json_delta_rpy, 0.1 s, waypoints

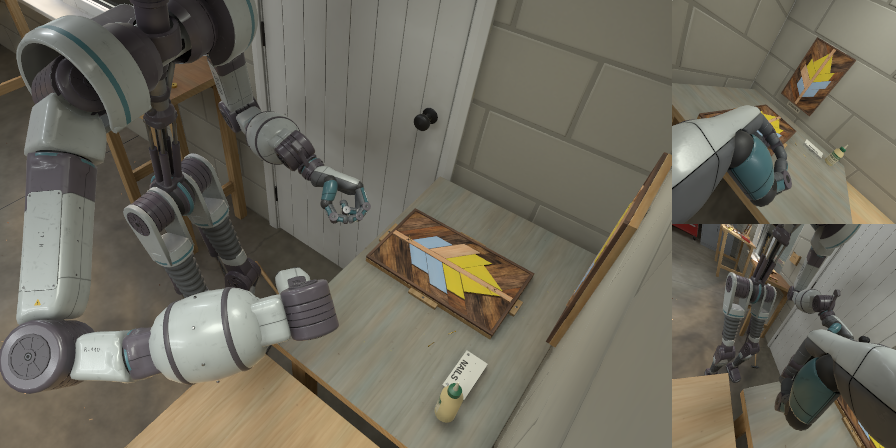R 476 -236 1006, -5 7 -100, -61 79 8, 0, tips 28 51 124, 24 79 158, 7 56 111. L 464 55 1005, 52 -74 -42, -82 -58 0, 0, tips 24 -49 132, 28 -66 135, 9 -54 85. Base. Camera 804 -719 1897, -30 62 -73, 89 46 3

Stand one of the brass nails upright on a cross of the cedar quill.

{"right": {"position": {"x": -0.2, "y": 0.1, "z": 0.0}, "rotation": {"roll": -0.1, "pitch": 0.1, "yaw": -0.1}, "grip": 1.00, "thumb": {"thumb_x": -6.8, "thumb_y": -62.3, "thumb_z": 27.9}, "index": {"index_x": 9.2, "index_y": 49.3, "index_z": -3.9}, "middle": {"middle_x": 1.3, "middle_y": 70.1, "middle_z": 43.5}}, "left": {"position": {"x": 0.0, "y": 0.0, "z": -0.1}, "thumb": {"thumb_x": 0.6, "thumb_y": -1.7, "thumb_z": 0.6}, "index": {"index_x": -0.3, "index_y": 1.7, "index_z": -0.5}, "middle": {"middle_x": 0.0, "middle_y": 0.2, "middle_z": -0.4}}, "base": {"forward": -0.6, "left": 0.3, "turn_left": 0.0}}
